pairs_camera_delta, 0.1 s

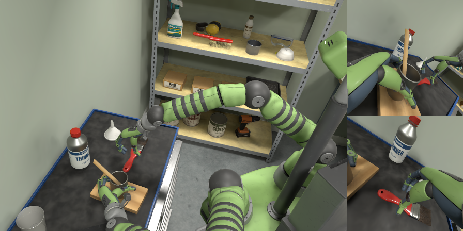R -182 160 1292, -4 77 63, -96 -21 19, 53, tips 14 7 146, 23 74 144, 6 75 143. L -200 263 1148, 28 -16 95, 90 38 -20, 77, tips 15 9 143, 23 -82 144, 6 -85 144. Camera 1025, 9 -76 -65

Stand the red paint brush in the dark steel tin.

R: position x=+0 y=+4 z=+6 rotation rx=+0.5 ry=+0.1 rz=-0.1 thumb thumb_x=+0 thumb_y=-1 thumb_z=-1 index index_x=+0 index_y=-1 index_z=+0 middle middle_x=+0 middle_y=+0 middle_z=+0 | L: position x=+0 y=+0 z=+0 rotation rx=-0.1 ry=+0.0 rz=-0.1 grip=-15 thumb thumb_x=+0 thumb_y=-5 thumb_z=+1 index index_x=-1 index_y=+6 index_z=-1 middle middle_x=+0 middle_y=+2 middle_z=+0
